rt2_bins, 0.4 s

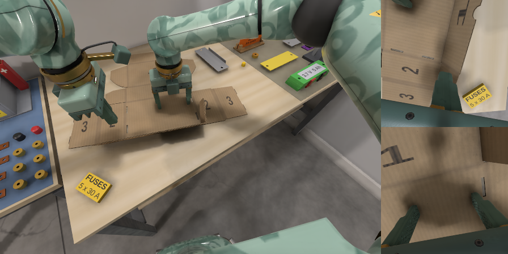R 577 -44 15, 0 0 -100, 0 -100 0, 86. L 468 113 112, 1 -8 -100, -100 -1 -1, 0. Base. Camera 203 -16 409, 55 -13 -82, -22 -98 0

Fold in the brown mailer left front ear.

0 128 128 127 128 128 128 56 92 143 126 142 130 127 255 128 128 128
